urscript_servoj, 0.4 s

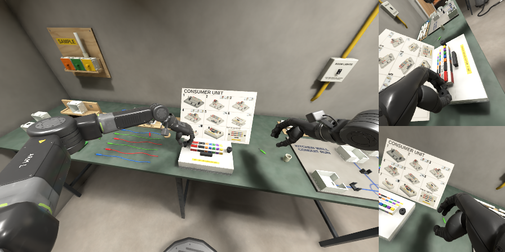R joints 94 75 -87 117 74 -53 56, 478 -265 217, 9 34 -94, 100 -1 9, 31, tips 15 24 124, 23 70 125, 6 70 125, -10 40 65, -21 39 60. L joints 84 41 -92 88 102 -49 -29, 516 110 87, 0 0 -100, -35 94 0, 14, tips 24 -32 124, 24 -61 124, 5 -61 124, -10 -41 56, -22 -41 52. Torso joints 322. Base. Head 10 39. Camera 87 14 573, 75 13 -65, 17 -99 0
servoj([1.6452, 1.3015, -1.5193, 2.0493, 1.2895, -0.9169, 0.9702]) # right
rq_move(173) # right
set_thumb([0.015, 0.024, 0.124]) # right
set_index([0.023, 0.070, 0.125]) # right
set_middle([0.006, 0.070, 0.125]) # right
set_ring([-0.010, 0.040, 0.065]) # right
set_little([-0.021, 0.039, 0.060]) # right
servoj([1.4720, 0.7118, -1.6094, 1.5357, 1.7843, -0.8620, -0.5046]) # left
rq_move(218) # left
set_thumb([0.024, -0.032, 0.124]) # left
set_index([0.024, -0.061, 0.124]) # left
set_middle([0.005, -0.061, 0.124]) # left
set_ring([-0.010, -0.041, 0.056]) # left
set_little([-0.022, -0.041, 0.052]) # left
set_torso([0.322])
set_base([0.000, 0.000, 0.0000])
set_head([0.1686, 0.6801])

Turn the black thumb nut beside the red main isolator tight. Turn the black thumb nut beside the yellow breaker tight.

servoj([1.6448, 1.3008, -1.5194, 2.0484, 1.2899, -0.9167, 0.9697]) # right
set_thumb([0.014, 0.024, 0.124]) # right
set_middle([0.007, 0.069, 0.125]) # right
set_little([-0.021, 0.039, 0.059]) # right
servoj([1.4735, 0.7084, -1.6080, 1.5292, 1.7883, -0.8693, -0.5144]) # left
rq_move(254) # left
set_thumb([0.021, -0.035, 0.124]) # left
set_index([0.023, -0.059, 0.124]) # left
set_middle([0.006, -0.059, 0.124]) # left
set_ring([-0.010, -0.042, 0.056]) # left
set_little([-0.021, -0.041, 0.051]) # left
set_base([0.000, 0.000, -0.0001])
set_head([0.1671, 0.6798])
